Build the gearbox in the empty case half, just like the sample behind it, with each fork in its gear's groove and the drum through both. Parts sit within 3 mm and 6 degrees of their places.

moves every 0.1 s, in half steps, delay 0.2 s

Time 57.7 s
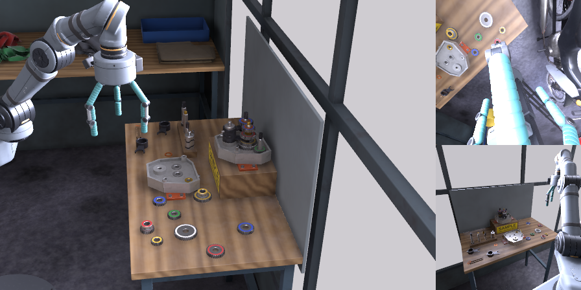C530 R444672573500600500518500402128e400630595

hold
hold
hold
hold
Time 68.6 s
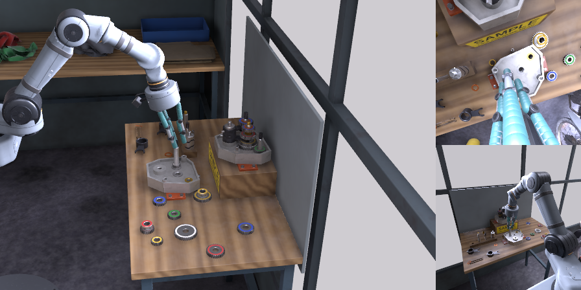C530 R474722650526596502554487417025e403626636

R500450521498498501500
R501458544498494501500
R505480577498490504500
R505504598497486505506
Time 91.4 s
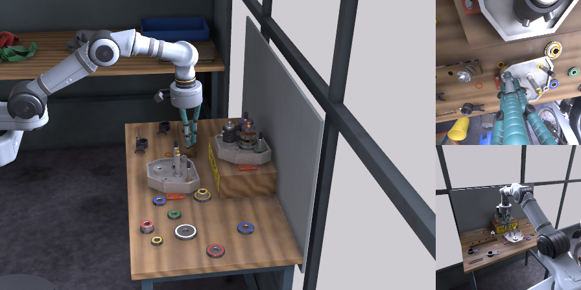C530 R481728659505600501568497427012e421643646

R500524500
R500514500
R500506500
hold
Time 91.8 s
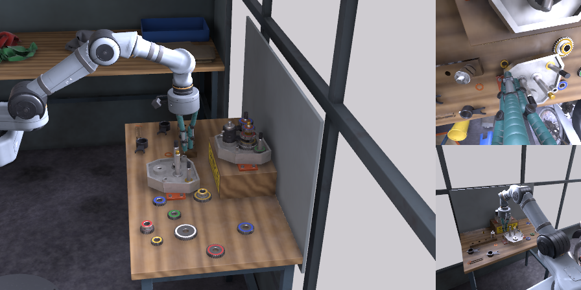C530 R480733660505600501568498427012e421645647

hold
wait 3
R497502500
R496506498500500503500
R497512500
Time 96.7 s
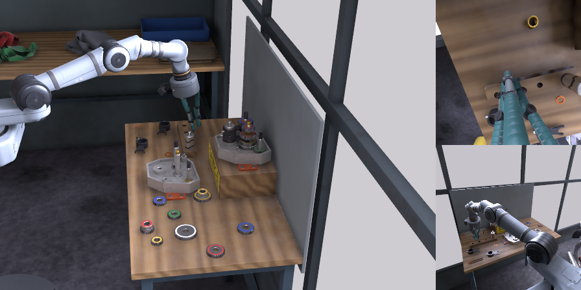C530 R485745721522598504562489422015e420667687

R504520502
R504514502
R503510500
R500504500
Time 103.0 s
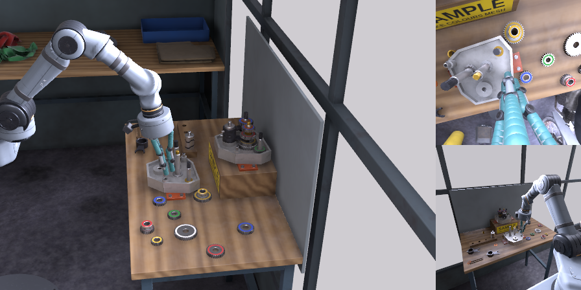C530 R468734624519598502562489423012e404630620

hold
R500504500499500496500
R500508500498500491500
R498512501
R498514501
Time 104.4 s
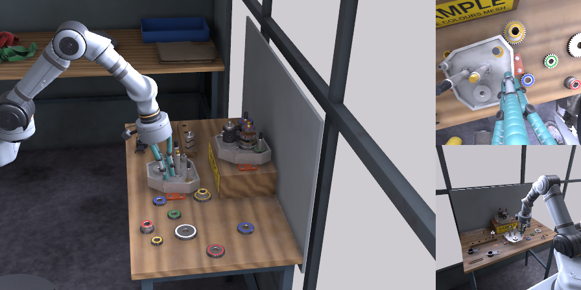C530 R468739624523597501562486423013e405630620

hold
R500496500
R502478499
R502460493
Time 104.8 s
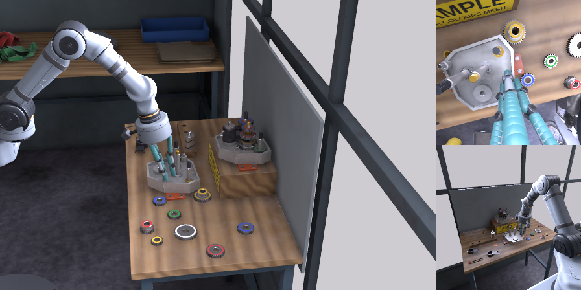C530 R468739625523597501562486423020e404630620

R505464475498496504500
R512482453498490507540
R520506428496484511540
R524520408496480514540
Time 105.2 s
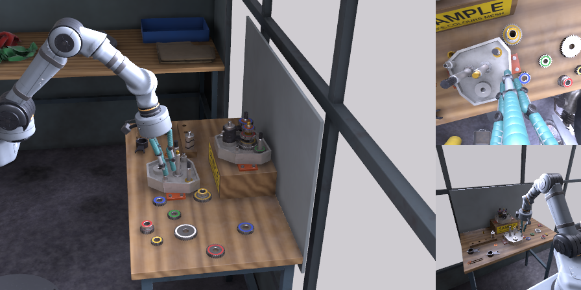C530 R468732621522598500564486424020e403629617

R526526398496478514540
R525528394498476513540
R525526397498476513540
R528524400496478511533
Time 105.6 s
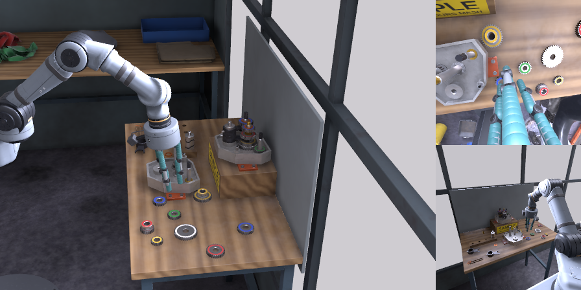C530 R473736601511599501576492435047e413640606

R527526411498480510500
R523526425497482508500
R514526451498488504500
R507526478
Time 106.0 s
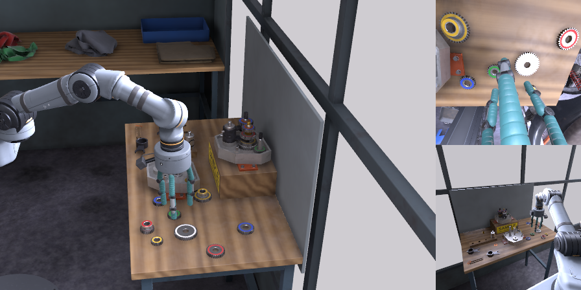C530 R479742578501600501586500450084e422661596

R505520493
R504512499
hold
hold
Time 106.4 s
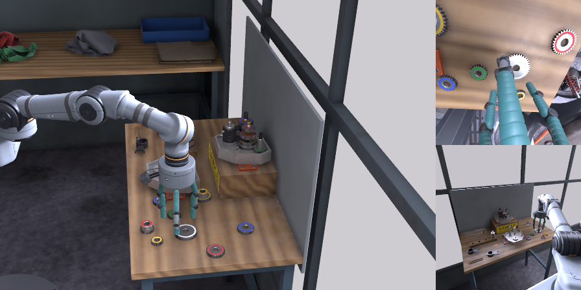C530 R479747576501600501587500452084e424667594

hold
hold
hold
R501510502498500501500
R501518502
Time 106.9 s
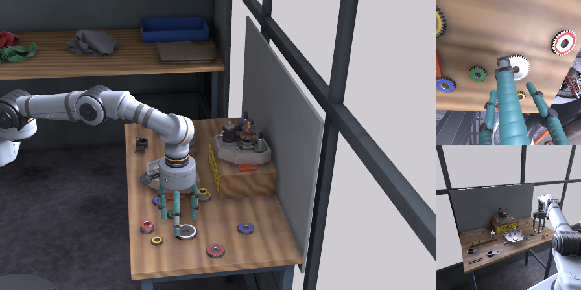C530 R480747575501600501587500451084e424667594

R503522500
R502522499
R500516500
R500510500
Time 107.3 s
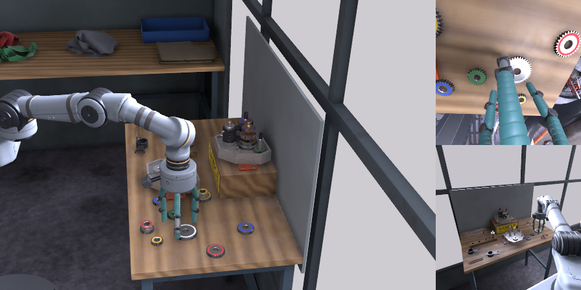C530 R480751576500600500587500451084e425670595

hold
hold
R500498500500500500481
hold
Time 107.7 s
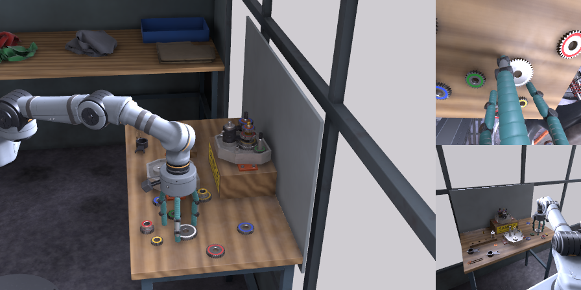C530 R480753575500600500587500451084e425670595

R500500500
hold
hold
hold
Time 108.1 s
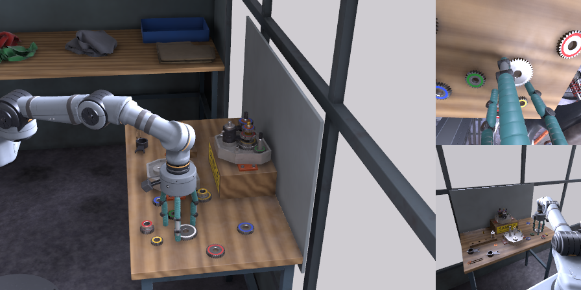C530 R480753576500600500587500451074e425670595

hold
hold
hold
hold
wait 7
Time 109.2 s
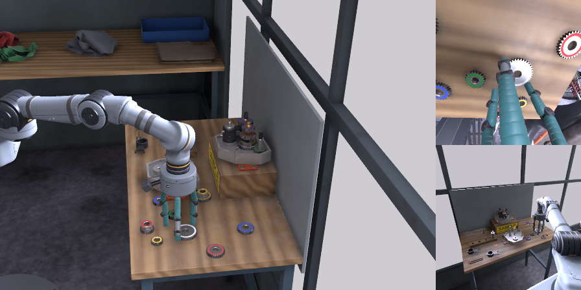C530 R480753575500600500587500451073e425670595

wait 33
R500496500
R500476500
R500450503
R499422514
R495408531500504500500
R490414556500508500500
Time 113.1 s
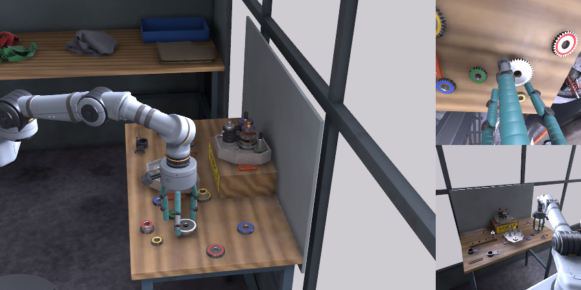C530 R480743577500600500587500451073e424665596

R488428579500510500500
R487440593500512500500
R485448597500512500500
R484450598500512500500
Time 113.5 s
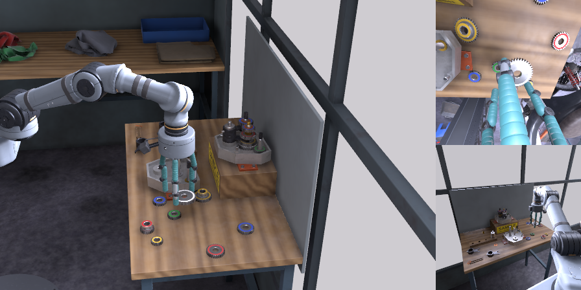C530 R478727592501600500584499445073e420649605

R485450597501512502500
R487450598501512502500
R485452597501512502500
R484452598500512500500
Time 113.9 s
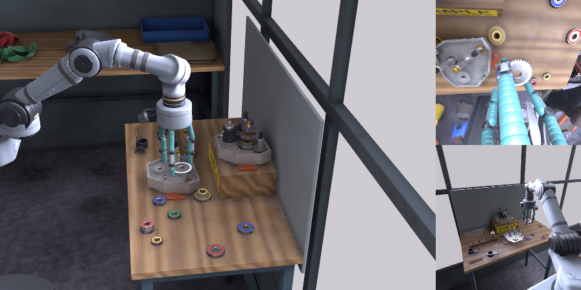C530 R475716613501600500578500437073e416639618

R485454597500512500500
R487472593500512500500
R488496581500510500500
R491530557500506500500
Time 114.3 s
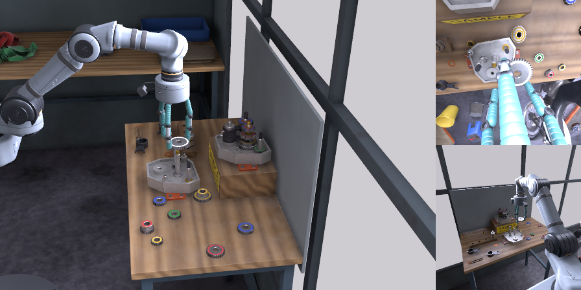C530 R472708634501600500572500430073e413634630

R495554531501504502500
R499554514
R501540502
R500520500
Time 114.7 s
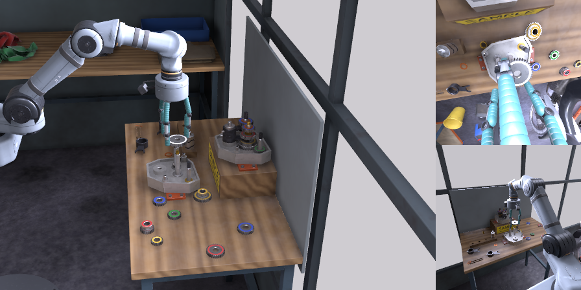C530 R471718643499600500569501428073e413635635

R497510500
hold
hold
R502498499
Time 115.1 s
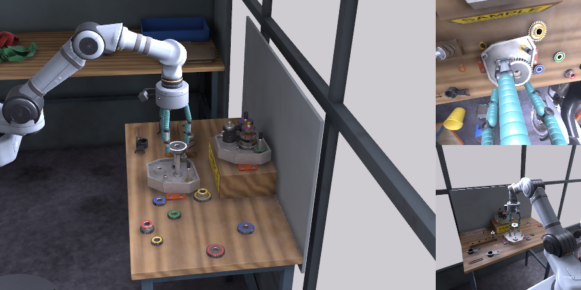C530 R471720643500600501569501428073e414635634

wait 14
R500500500
R499504498
R499514498
R500524500e502508493
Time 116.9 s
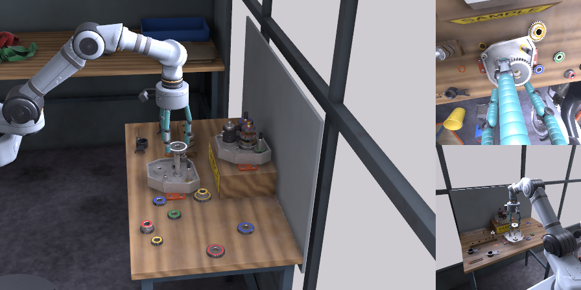C530 R471721643500600500569501428073e414635634

R498532501
R500538500
R500554500
R498568501
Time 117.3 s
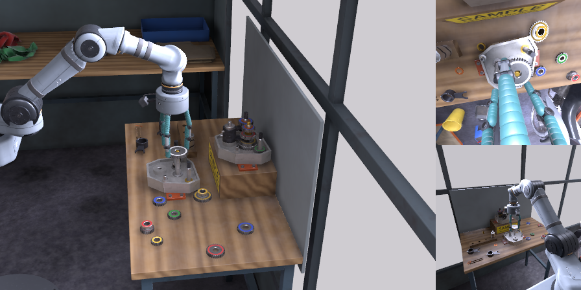C530 R471726643500600500569501428074e415638633

R500564500
R500550500
R500530500
R500516500
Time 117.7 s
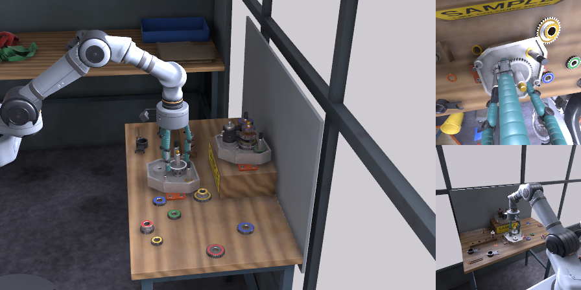C530 R471740643499600500569501428074e419642634

hold
hold
hold
hold
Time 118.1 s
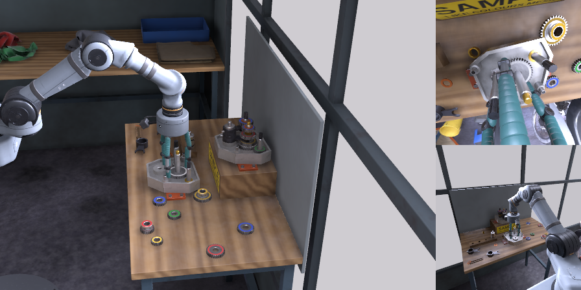C530 R471744643500600500569501428074e419643634

hold
hold
R500500500500500500510
R500500500500502500508
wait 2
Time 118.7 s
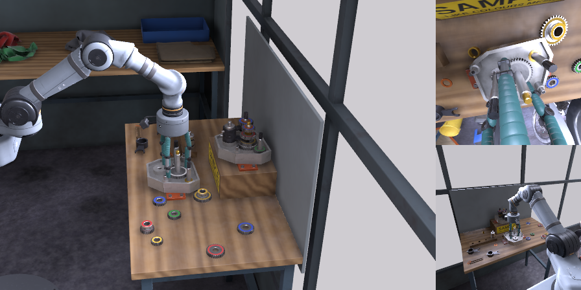C530 R471744643500600500569501428078e419643634

hold
R500484500
R500460500
R500432494
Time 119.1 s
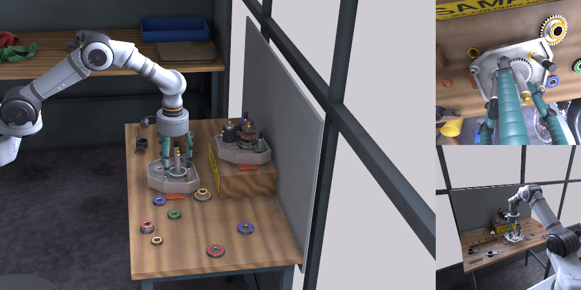C530 R471742643500600500569501427082e419643634

R501412483
R504422455500500500500
R507450423
R511480399
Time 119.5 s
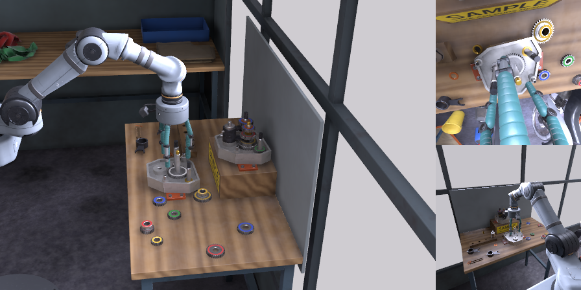C530 R471728640500600501569500427082e414637631

R513502392500502500467
R510514392
R510518392
R511528396
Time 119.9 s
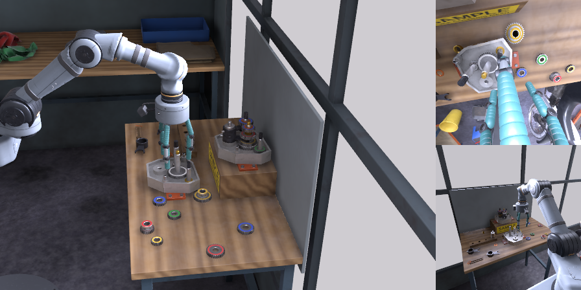C530 R473724619500600501568500427081e415639618

R510546404
R509562427
R505574456
R503568482
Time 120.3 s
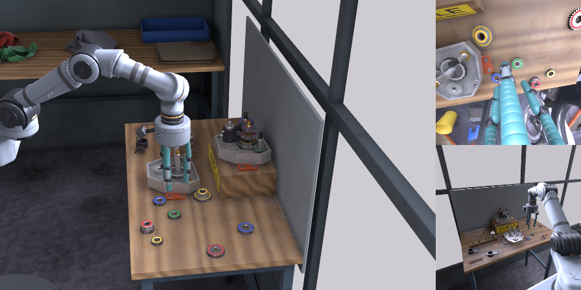C530 R475732597500600501568501427050e419647606

R502550496
R503530500
R500516500
hold
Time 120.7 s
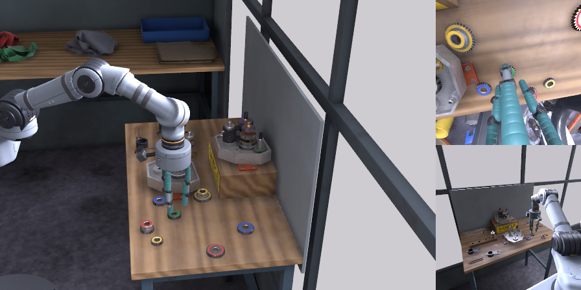C530 R475746593500600501568500427049e421652604

hold
R501502502
R501508502
R500514500
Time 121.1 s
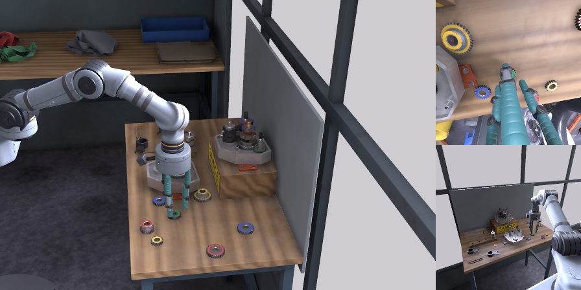C530 R475747593501600500568500427049e421652604

R500518500
R500518500
R500514500
R500508500500500500478
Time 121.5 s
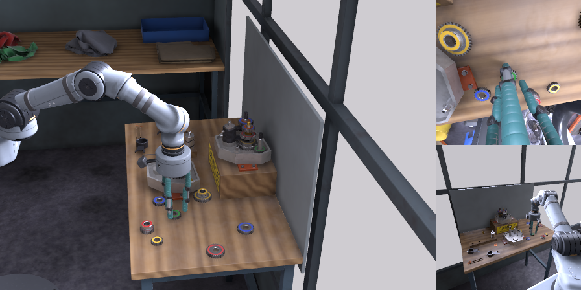C530 R475750593500600500568500427049e422654604

hold
hold
hold
hold
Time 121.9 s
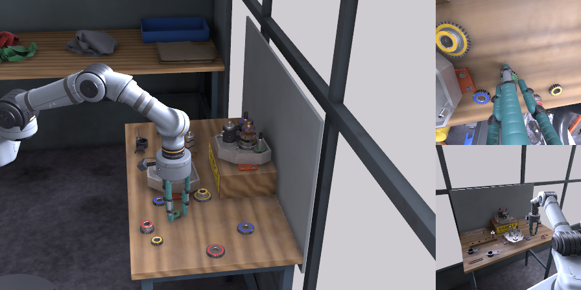C530 R475751593500600500568500427035e422654604

hold
R500496500
R500478500
R500456503500502500500
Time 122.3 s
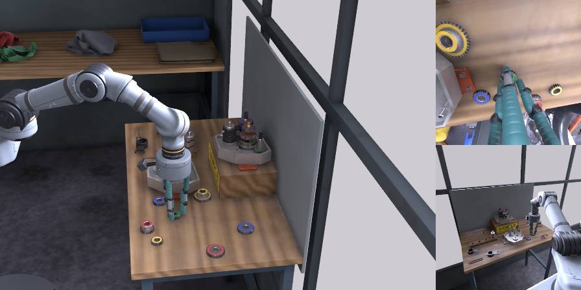C530 R475751593500600500568500427035e422654604

R502434511500508500500
R504426523500516500500
R508438538498528501500
R512456548498536501500
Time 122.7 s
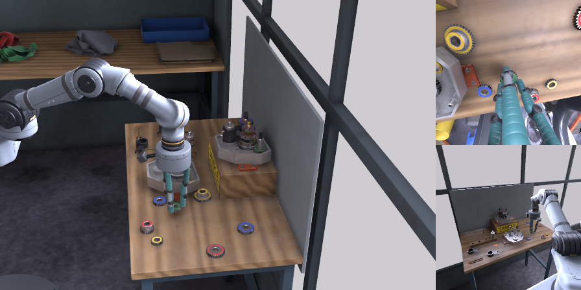C530 R476740595501600501565500424035e420648606

R514470554500540500500
R514472556500540500500
R511472556500540500500
R511472556500540500500
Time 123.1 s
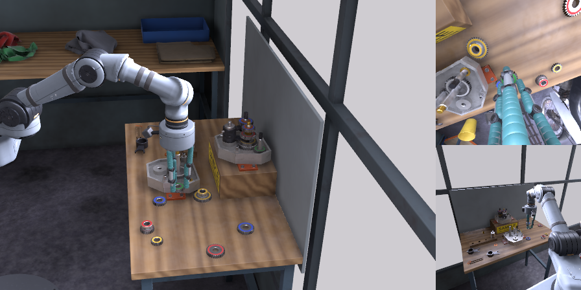C530 R478731605501600500542500409035e421646615

R513472555500540500500
R514472554500540500500
R511474553500540500500
R511476553500538500500
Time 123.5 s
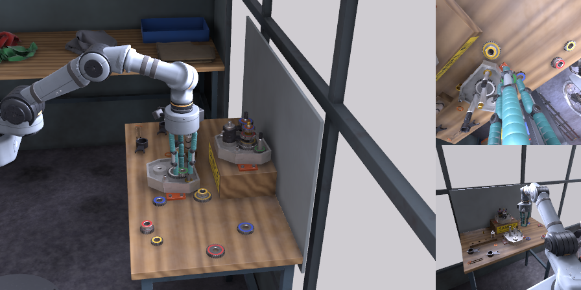C530 R482724619500600500509500400035e423646623

R511482543500532500500
R507492533500524500500
R504508520502516499500
R502518509502508499500
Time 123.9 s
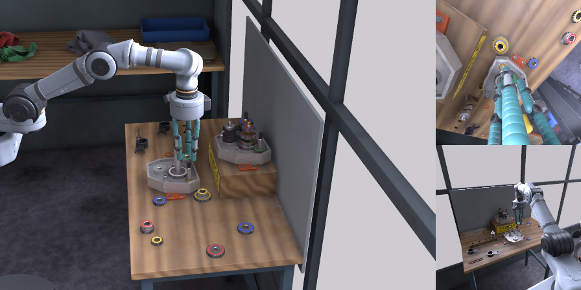C530 R484720628500600500486500401035e425648629

R503516503
R502510499
R500504500
hold
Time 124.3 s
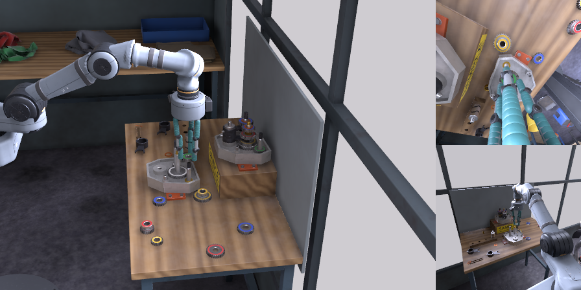C530 R484723630501600500481500402035e425649630

hold
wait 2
R500502500
R500506500500498500500
R500516500
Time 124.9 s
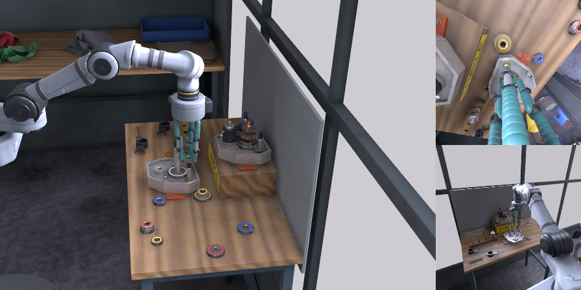C530 R484724630501600500481501402035e425649630

R500526500500498500500
R500530500
R500530500
R501534502500500500500e505514493
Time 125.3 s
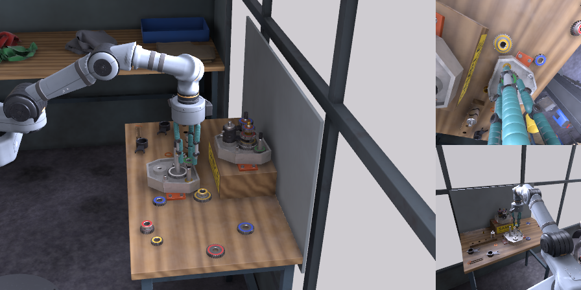C530 R484729630500600500482500402035e425649630

R500540500
R502544499
R500540500
R500530500
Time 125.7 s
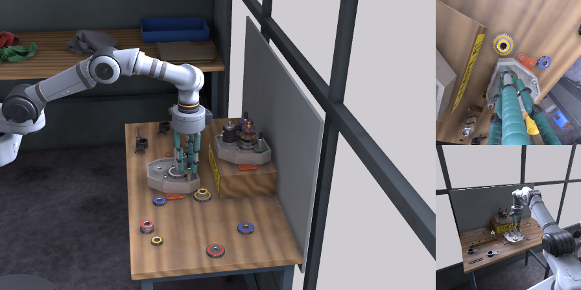C530 R484736630500600500482500402035e426652629

R500516500
hold
hold
R500502500501500502510
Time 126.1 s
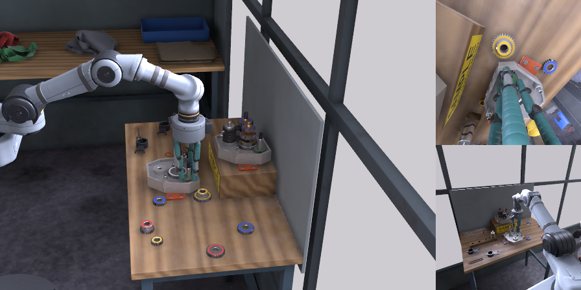C530 R484742630501600500482500402034e427653628

R500502500500500500508
hold
hold
R500498500
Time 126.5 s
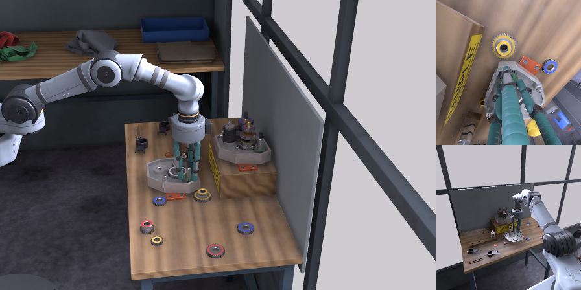C530 R484742630501600500482500402042e427653628

R500478500
R500454500
R499426498
R498414494
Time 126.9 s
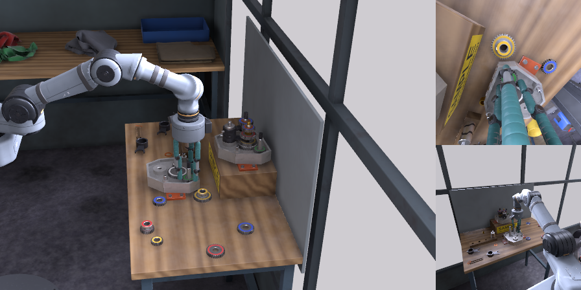C530 R484737630501600500482500402043e426651629

R495430475
R488458455
R479494426500500503500
R474520409
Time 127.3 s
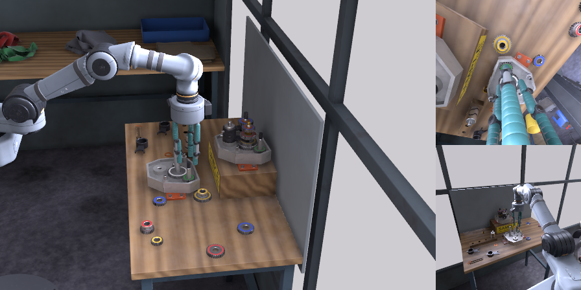C530 R483722625501600500482500402043e423647626

R474532401
R474532401
R474532401
R473532404
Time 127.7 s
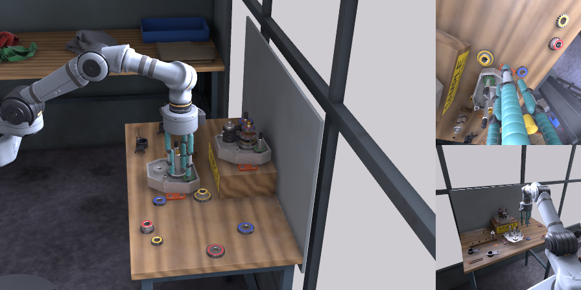C530 R478727607500600500482500402043e420645613

R472532403
R474532401
R474532401
R475532406
